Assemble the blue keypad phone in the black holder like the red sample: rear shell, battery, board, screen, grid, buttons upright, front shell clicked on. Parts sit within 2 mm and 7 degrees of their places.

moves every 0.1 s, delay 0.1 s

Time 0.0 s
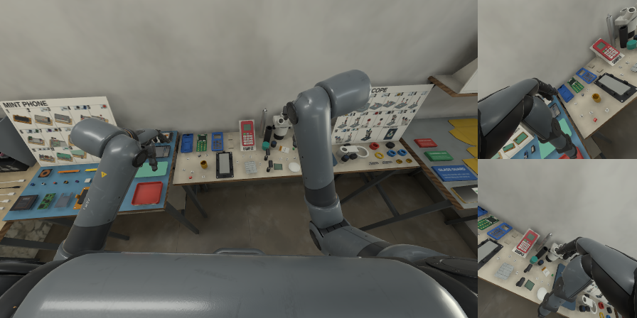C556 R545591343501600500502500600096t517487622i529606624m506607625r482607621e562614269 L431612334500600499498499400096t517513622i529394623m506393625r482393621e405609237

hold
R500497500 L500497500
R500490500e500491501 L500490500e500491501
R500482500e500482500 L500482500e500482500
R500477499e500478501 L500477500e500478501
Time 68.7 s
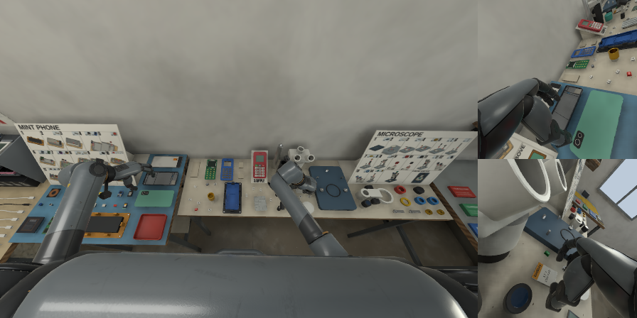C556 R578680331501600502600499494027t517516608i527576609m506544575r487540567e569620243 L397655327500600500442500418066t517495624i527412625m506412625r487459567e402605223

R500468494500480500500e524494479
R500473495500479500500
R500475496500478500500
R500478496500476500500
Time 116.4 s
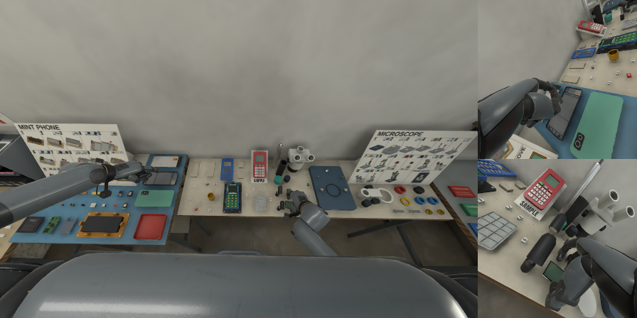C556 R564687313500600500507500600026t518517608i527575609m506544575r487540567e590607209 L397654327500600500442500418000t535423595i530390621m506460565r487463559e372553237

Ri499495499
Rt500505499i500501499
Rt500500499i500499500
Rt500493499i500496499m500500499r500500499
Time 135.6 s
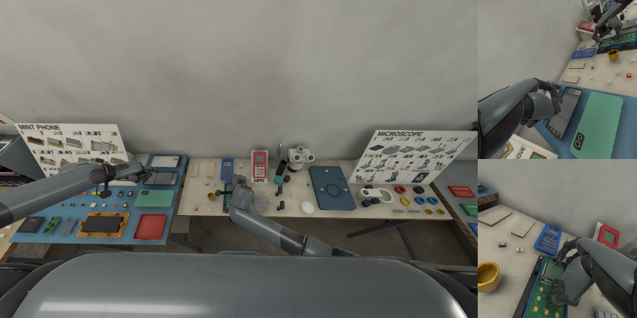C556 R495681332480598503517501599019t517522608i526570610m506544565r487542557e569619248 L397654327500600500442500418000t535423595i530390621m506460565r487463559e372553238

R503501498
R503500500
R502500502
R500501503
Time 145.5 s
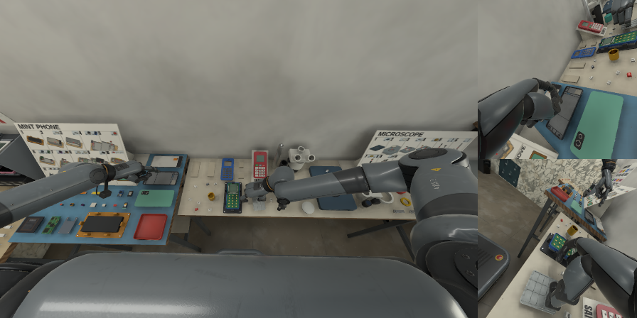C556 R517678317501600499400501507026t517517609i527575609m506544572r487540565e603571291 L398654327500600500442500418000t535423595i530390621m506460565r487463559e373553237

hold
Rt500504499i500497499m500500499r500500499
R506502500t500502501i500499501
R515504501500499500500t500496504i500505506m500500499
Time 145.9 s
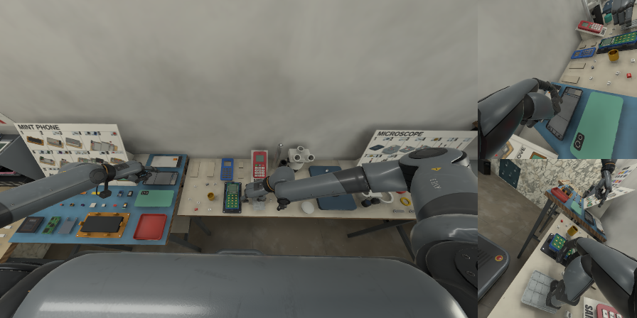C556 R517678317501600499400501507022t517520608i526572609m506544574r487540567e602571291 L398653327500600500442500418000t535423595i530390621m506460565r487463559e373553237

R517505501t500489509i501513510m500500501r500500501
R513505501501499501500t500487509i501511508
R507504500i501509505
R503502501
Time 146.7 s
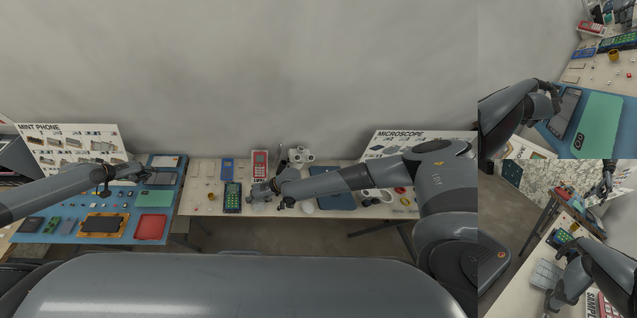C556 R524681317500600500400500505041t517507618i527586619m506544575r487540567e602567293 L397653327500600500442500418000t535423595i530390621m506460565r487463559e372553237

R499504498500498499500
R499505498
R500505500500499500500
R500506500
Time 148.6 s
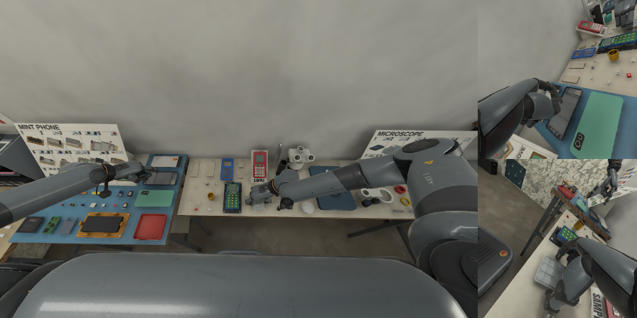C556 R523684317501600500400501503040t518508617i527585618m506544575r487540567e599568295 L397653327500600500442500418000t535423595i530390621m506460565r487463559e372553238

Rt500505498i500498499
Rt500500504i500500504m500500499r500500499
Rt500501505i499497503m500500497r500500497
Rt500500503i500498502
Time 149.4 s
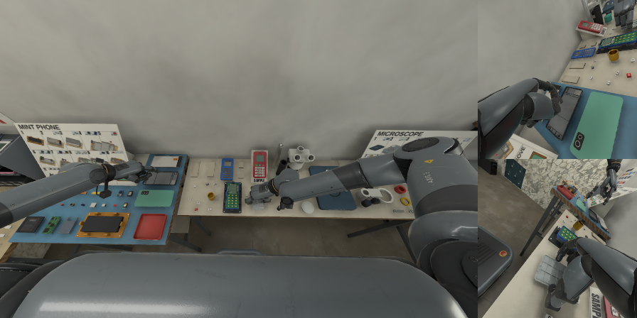C556 R523684317501600500400501503030t517515613i527578613m506544571r487540563e599568295 L398654327500600500442500418000t535423595i530390621m506460565r487463559e372553238

R500493500t501503499i500497499m500500497r500500497
R501494500m500500497
R500496500m500500497r500501498
Rm500500497r500501498
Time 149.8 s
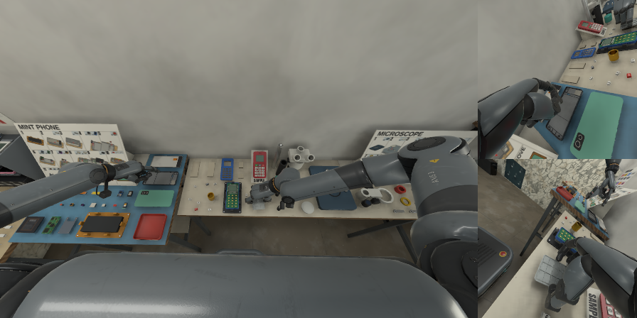C556 R524682317500600500400500503030t517514612i527578612m506544567r487540559e601566295 L397653327500600500442500418000t535423595i530390621m506460565r487463559e372553238

Rm500501498
Rt500503499m500501498r500501498
R500498500
R498492500
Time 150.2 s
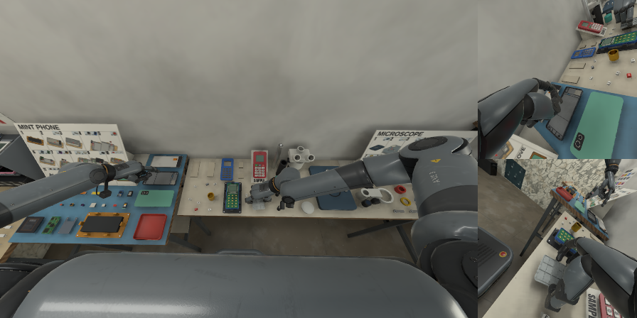C556 R523681317500600500400500503031t517514612i527578612m506545564r487542557e601566294 L397653327500600500442500418000t535423595i530390621m506460565r487463559e372553237

R493486500499501500500
R480485501498502500500
R466488502498503499500
R456493502498504499500
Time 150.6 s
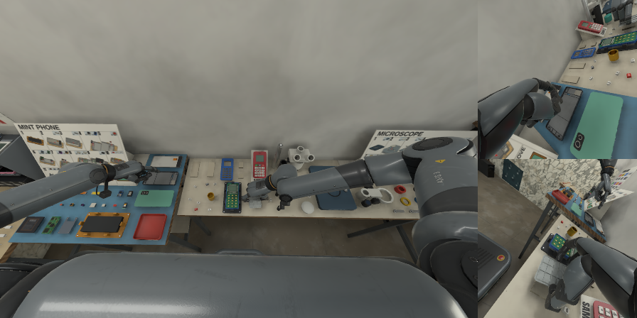C556 R517676317501600498400501505031t517514611i527578612m506545563r487542556e601566294 L397653327500600500442500418000t535423595i530390621m506460565r487463559e372553238

R453497503498505499500
R457499503498505499500
R465501502499504500500
R479505501500502500500
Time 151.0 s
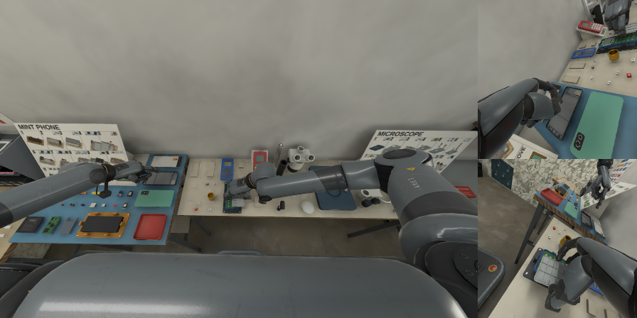C556 R500675318502600495401503511031t517514611i527578612m506545563r487542556e593577295 L398653327500600500442500418000t535423595i530390621m506460565r487463559e373553237

R490507500500501500500
R497505500
hold
hold
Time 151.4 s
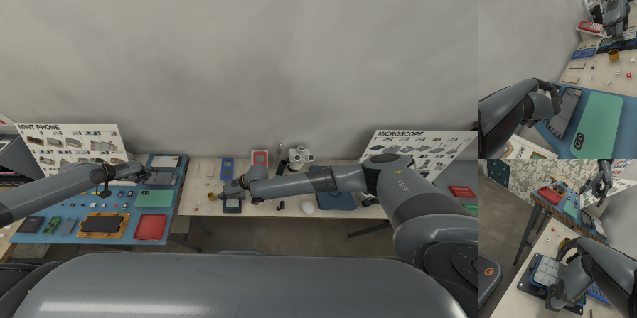C556 R494677318502600494401503513031t517514611i527578612m506545563r487542556e589582295 L397653327500600500442500418000t535423595i530390621m506460565r487463559e372553237

hold
R499500500499501500500
R498501500496502500500
R498502501495502500500
R499504501
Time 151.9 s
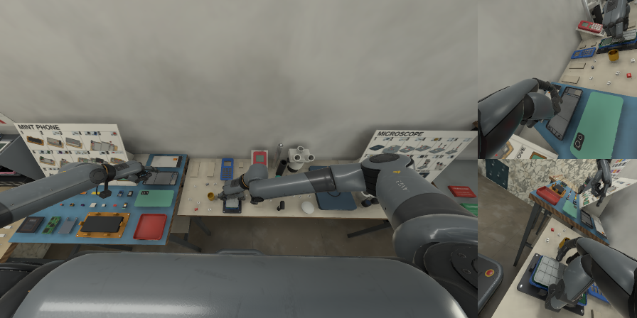C556 R494677318502600493401503514031t517514611i527578612m506545563r487542556e588582296 L397653327500600500442500418000t535423595i530390621m506460565r487463559e372553238

R499505499
R500506499
R501506500
R500500500
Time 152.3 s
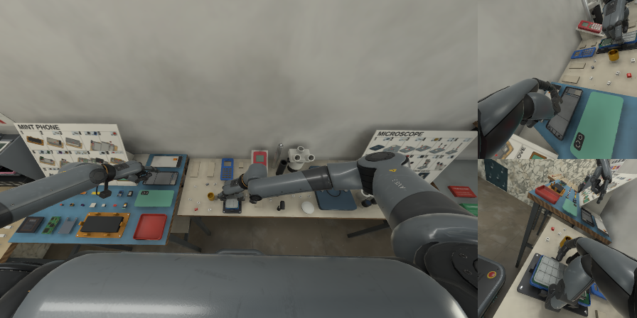C556 R493679318502599489401504515031t517514611i527578612m506545563r487542556e586582296 L398653327500600500442500418000t535423595i530390621m506460565r487463559e372553237

hold
hold
Ri500497499r500501500
hold
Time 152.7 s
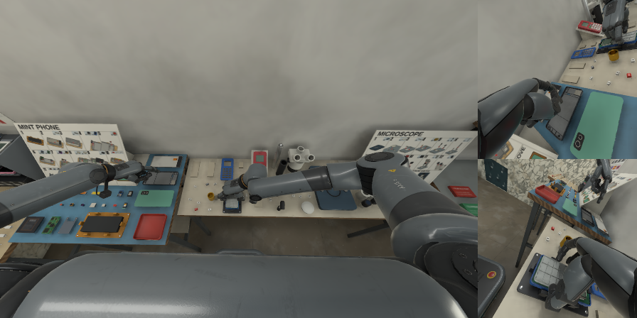C556 R493679318502599489401504515030t517514611i527577612m506545563r487542556e586582296 L398654327500600500442500418000t535423595i530390621m506460565r487463559e372553237

hold
hold
R501499500i500498500m500500501r500499501
R501498500t500500501i500501501m500499505r500498504
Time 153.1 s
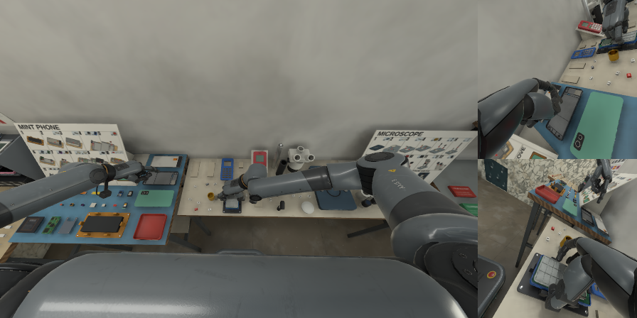C556 R493679319502599489401504515030t517514611i527577611m506545563r486543556e586582297 L398653327500600500442500418000t535423595i530390621m506460565r487463559e372553238

R500498500t500497501i500504502m500498508r500498508
Rt500496502i500505503m500500506r500500507
Rt500496501i500504502m500500506r500500506
Rm500500505r500499504
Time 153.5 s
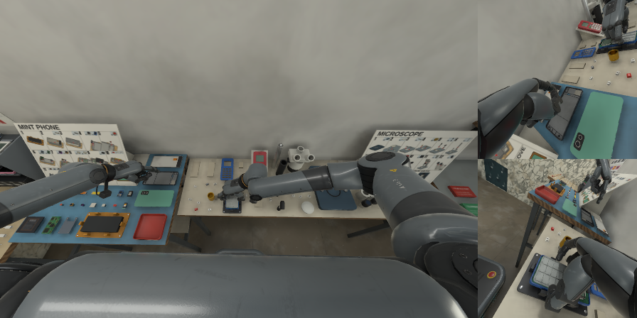C556 R493679319502599489401504516033t517513612i527580613m506543570r487541563e587582297 L397653327500600500442500418000t535423595i530390621m506460565r487463559e372553238

hold
R500497500m500500502
R500494500
R501491500
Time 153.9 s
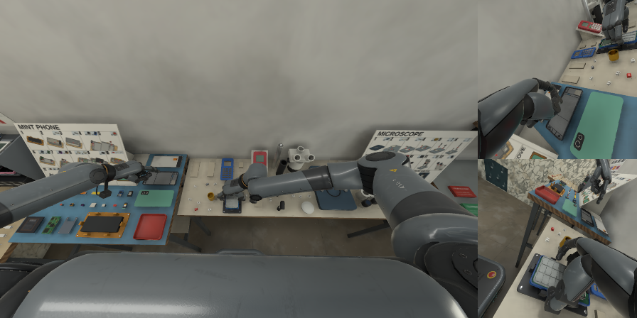C556 R493678318502599489401504515036t517510613i527582614m506543575r487540567e587581297 L397653327500600500442500418000t535423595i530390621m506460565r487463559e372553237

R501490499
R500493500
hold
hold
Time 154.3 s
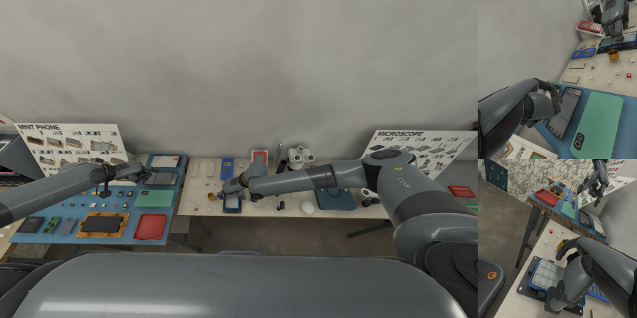C556 R493675318502599489401504516036t517510613i527582614m506544575r487540567e588580297 L397653327500600500442500418000t535423595i530390621m506460565r487463559e372553238

hold
R504496499
R507493498
R508492498
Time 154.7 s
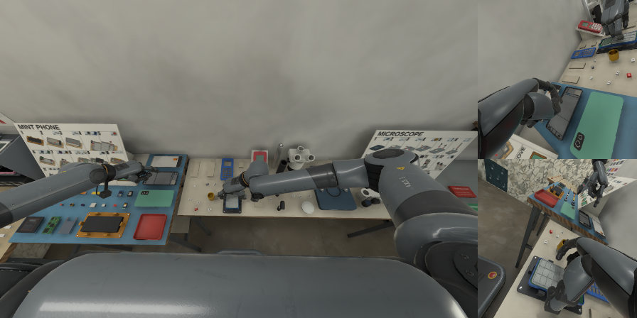C556 R494673318502599489401504515036t517510613i527582614m506544575r487540567e589579297 L398654327500600500442500418000t535423595i530390621m506460565r487463559e373553237

R508493499
R505495500
hold
hold
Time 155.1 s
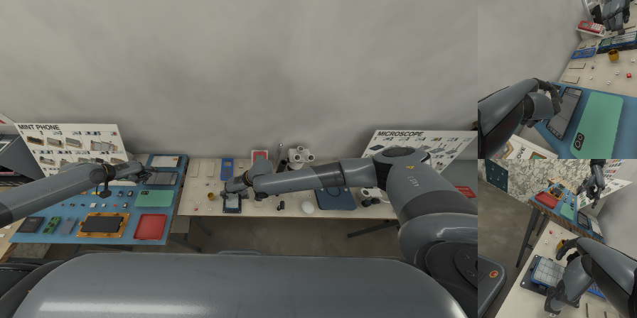C556 R497671318502599489401503516036t517510613i527582614m506544575r487540567e592577296 L397653327500600500442500418000t535423595i530390621m506460565r487463559e372553238

hold
Rt504502501i500503501m500500501
Rt527516503i501515502m500500515r500500506
Rt548540495i503535500m500529544r500509532
Rt550561479i505553485m500581543r497550552
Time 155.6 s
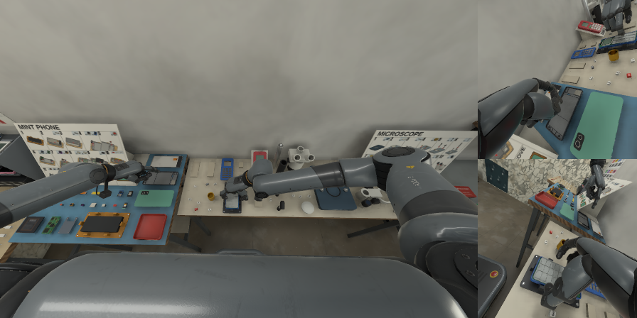C556 R497671318502599489401504515034t532517616i528591616m506543583r487540570e592577296 L397653327500600500442500418000t535423595i530390621m506460565r487463559e372553237

Rt525572463i504540484m500602515r492593532
Rt497559465m500580488r491596499
Ri501509492m500536481r494561477
Rt489512493i500504497m500508493
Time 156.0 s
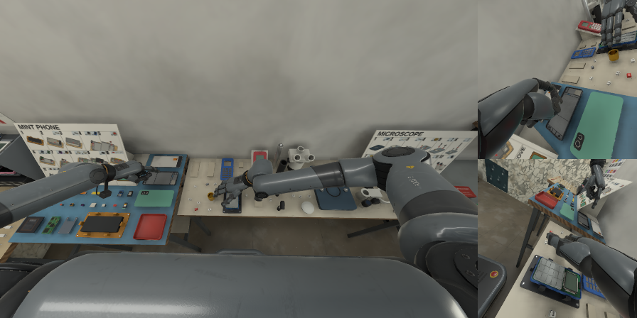C556 R497671318502599489401504515031t570593580i533637602m506644611r479633608e592577296 L398653327500600500442500418000t535423595i530390621m506460565r487463559e372553237

Rt496497505i499495505m500475514r500498501
Rt492489513i498484514m500421512r505448520
Rt484483516i498480515m500397474r509405497
Rt476484513i497478514m500421447r508406458
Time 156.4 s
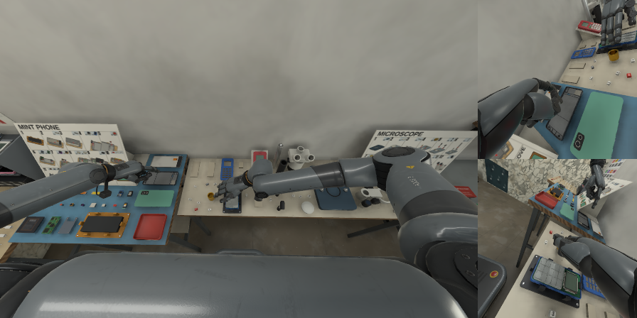C556 R497671318502599489401504515004t559593585i532631608m506596626r481614619e592577296 L397653327500600500442500418000t535423595i530390621m506460565r487463559e372553237

Rt481490506i498484509m500466449r504445441
Rt488493502i499490505m500495476
Rt495496501m500499493
Ri500498501m500501494r500500494
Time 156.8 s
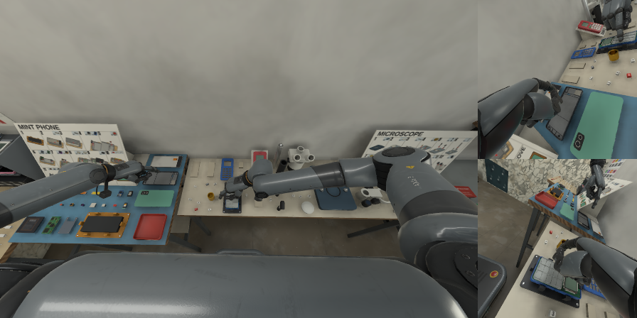C556 R497671318502599489401504515000t537581594i530612620m506539570r487537566e592577296 L397653327500600500442500418000t535423595i530390621m506460565r487463559e372553237

R500499499500501500500r500501496
R501497497500504501500t500499500
R502497495501510501500
R502498492502516500500
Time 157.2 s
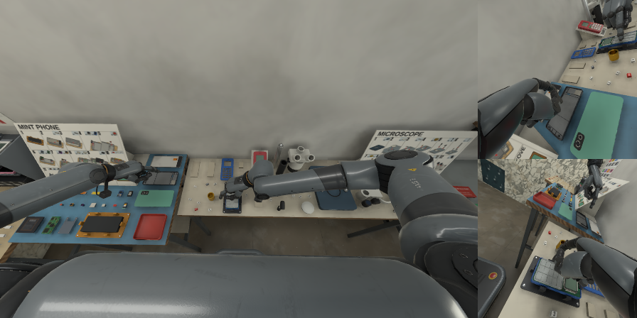C556 R497670317501599489402503520000t535578594i530610621m506540565r487537560e594578294 L398654327500600500442500418000t535423595i530390621m506460565r487463559e373553237

R503499489502520500500
R503500488502524500500
R503500488503525499500
R503500488503525499500
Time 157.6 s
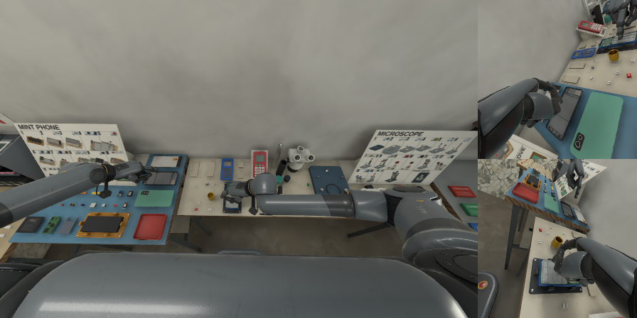C556 R498670313498600492414502550000t536577594i530610621m506540565r487537560e600591278 L397653327500600500442500418000t535423595i530390621m506460565r487463559e372553237

R503500488503525499500
R503500488503526499500e493525460
R503500488503526498500e489522463
R503500489502525498500
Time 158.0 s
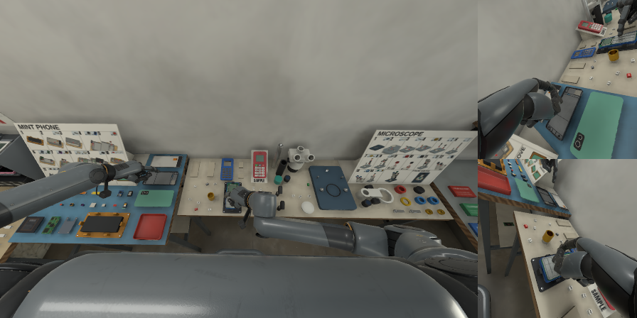C556 R500670308497600497439501579000t536577594i530610621m506540565r487537560e599603259 L397653327500600500442500418000t535423595i530390621m506460565r487463559e372553238

R502501489502523498500
R501504490502520498500
R501508493501514499500
R500511496501508499500
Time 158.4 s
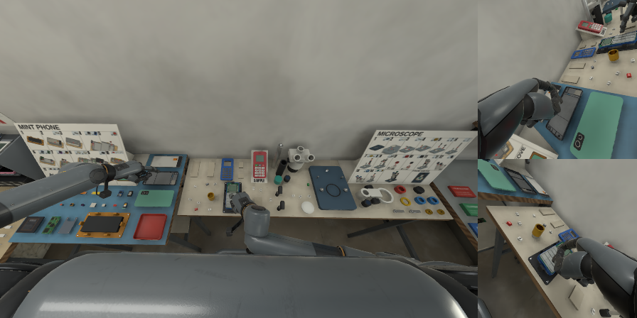C556 R501671303499600500468500595000t536577594i530610621m506540565r487537560e593611246 L398653327500600500442500418000t535423595i530390621m506460565r487463559e372553238

R500509499
hold
R500501500
hold
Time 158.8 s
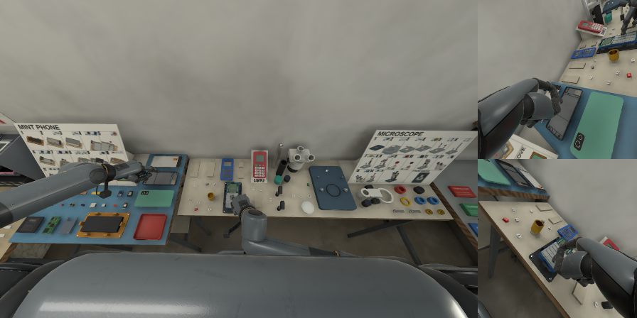C556 R501674303500600500472499596000t536577594i530610621m506540565r487537560e590613243 L397653327500600500442500418000t535423595i530390621m506460565r487463559e372553237

hold
R500501500
R500503502499500500500
R500504503
R500505502
R500505501
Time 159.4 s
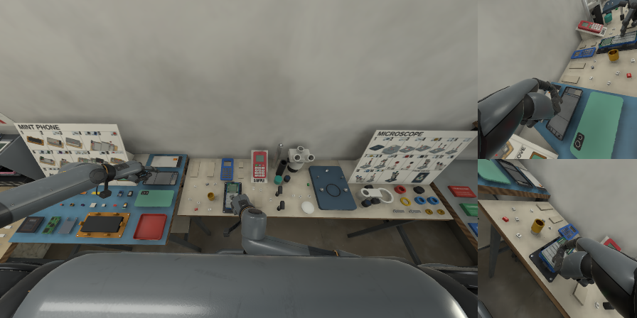C556 R501675303500600500472500596000t536577594i530610621m506540565r487537560e590613243 L397653327500600500442500418000t535423595i530390621m506460565r487463559e372553237

R500505500
R500505500
R500506500
R500499500
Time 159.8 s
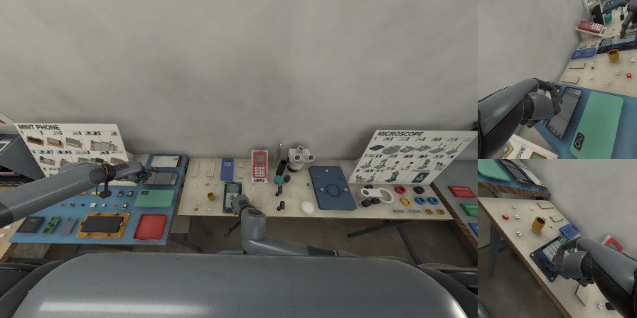C556 R501677304500600500472500596000t536577594i530610620m506540565r487537560e589613243 L397653327500600500442500418000t535423595i530390621m506460565r487463559e372553238

hold
hold
R500500500
hold
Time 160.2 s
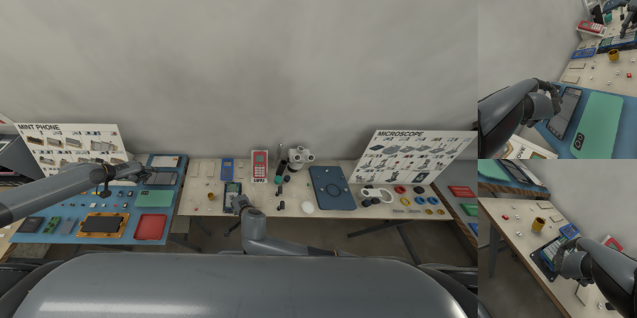C556 R501677304500600500472500596000t536577594i530610620m506540565r487537560e589613243 L398654327500600500442500418000t535423595i530390621m506460565r487463559e372553237

hold
hold
R500501500
R500501499
R501501497
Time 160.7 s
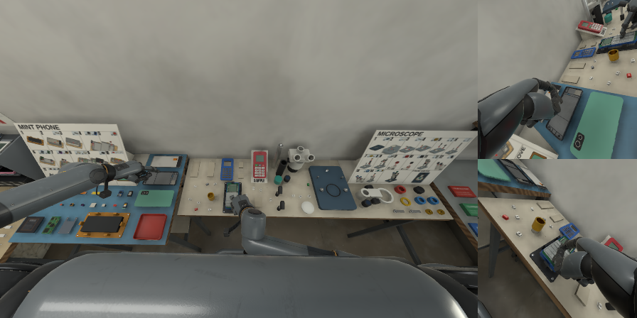C556 R501677304500600500472500596000t536577594i530611620m506540565r487537560e589613243 L397653327500600500442500418000t535423595i530390621m506460565r487463559e372553237

R502501497
R503501496
R503501497i500498501
hold
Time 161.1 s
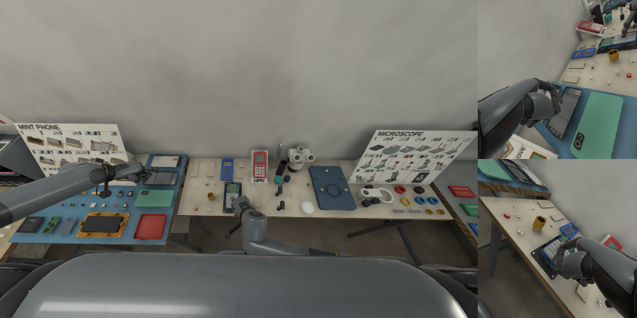C556 R502677302500600500472500596000t536577594i530611620m506540565r487537560e590613242 L397653327500600500442500418000t535423595i530390621m506460565r487463559e372553238

R501501501
R500501502
R499501502
R499501501
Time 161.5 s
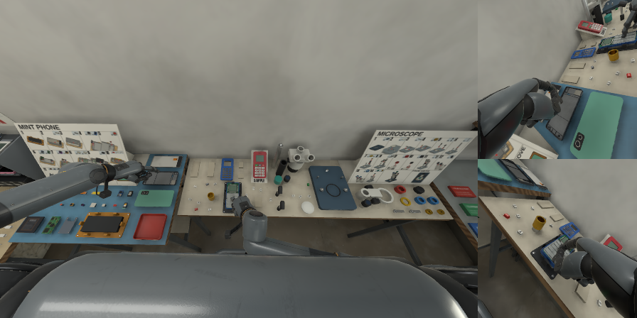C556 R502677302500600500472500596000t536577594i530610621m506540565r487537560e590613242 L397653327500600500442500418000t535423595i530390621m506460565r487463559e372553238

R499501499i500498500
hold
R500501498
R501501499
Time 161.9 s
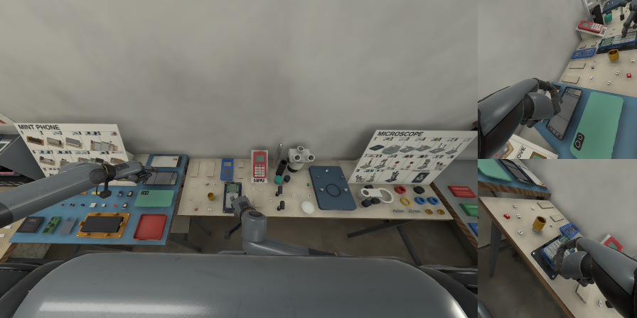C556 R502678302500600500472500596000t536577594i530610620m506540565r487537560e589613242 L397653327500600500442500418000t535423595i530390621m506460565r487463559e372553238

hold
Ri500497501
R501501501
hold
Ri500496502
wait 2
R500496500i500498501
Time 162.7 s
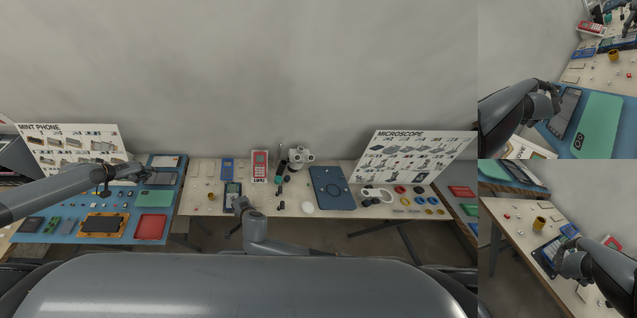C556 R502677302499600500472500596000t536577594i529610621m506540565r487537560e590613242 L398653327500600500442500418000t535423595i530390621m506460565r487463559e372553238

R502491501i500498501
R506490506i500501500
R511491511i500502499
R513491513
